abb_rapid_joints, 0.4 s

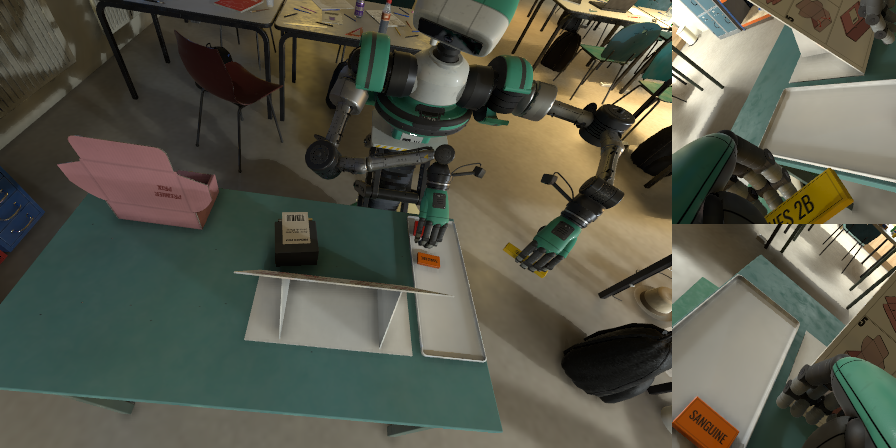R joints 58 20 -64 120 21 -105 70, 437 23 903, 0 1 -100, 100 2 0, 58, tips 15 11 125, 21 83 126, 4 84 125, -12 84 122, -27 86 109. L joints 95 77 -89 110 96 -52 -13, 502 264 939, 1 0 -100, -73 68 0, 25, tips 15 -25 124, 21 -65 125, 4 -65 125, -12 -64 122, -27 -62 109. Torso joints 230. Base. Camera 970 -288 1557, -62 6 -78, -7 99 13
T_ROB_R: MoveAbsJ [57.9,19.9,-64.0,119.5,21.5,-105.1,69.6], vmax, fine, tool0;
T_ROB_R: g_MoveTo 57.6;
T_ROB_R: Set_thumb [15.0,10.7,124.6];
T_ROB_R: Set_index [20.9,83.1,125.7];
T_ROB_R: Set_middle [4.0,83.7,125.4];
T_ROB_R: Set_ring [-12.2,83.8,121.5];
T_ROB_R: Set_little [-27.4,85.7,109.4];
T_ROB_L: MoveAbsJ [94.7,77.3,-88.5,110.2,96.1,-52.0,-12.9], vmax, fine, tool0;
T_ROB_L: g_MoveTo 24.9;
T_ROB_L: Set_thumb [14.9,-25.4,124.2];
T_ROB_L: Set_index [21.4,-65.5,125.1];
T_ROB_L: Set_middle [4.4,-65.3,125.2];
T_ROB_L: Set_ring [-12.3,-64.4,121.8];
T_ROB_L: Set_little [-27.3,-61.9,109.3];
Set_torso [230.4];
Set_base [0.0,0.0,0.0];

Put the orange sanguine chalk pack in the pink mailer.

T_ROB_R: MoveAbsJ [58.0,11.8,-68.9,107.0,15.2,-103.7,76.7], vmax, fine, tool0;
T_ROB_R: g_MoveTo 57.5;
T_ROB_R: Set_thumb [15.0,10.8,124.6];
T_ROB_R: Set_index [20.9,83.2,125.7];
T_ROB_R: Set_middle [3.7,82.9,125.4];
T_ROB_R: Set_ring [-12.2,84.4,121.5];
T_ROB_R: Set_little [-27.5,85.5,109.4];
T_ROB_L: MoveAbsJ [93.5,90.5,-85.3,110.5,113.1,-60.4,-40.2], vmax, fine, tool0;
T_ROB_L: g_MoveTo 9.8;
T_ROB_L: Set_thumb [14.2,-44.7,119.1];
T_ROB_L: Set_index [20.9,-55.0,122.1];
T_ROB_L: Set_middle [4.5,-60.2,123.7];
T_ROB_L: Set_ring [-12.8,-61.1,121.1];
T_ROB_L: Set_little [-27.4,-61.8,109.3];
Set_base [0.1,0.0,0.0];
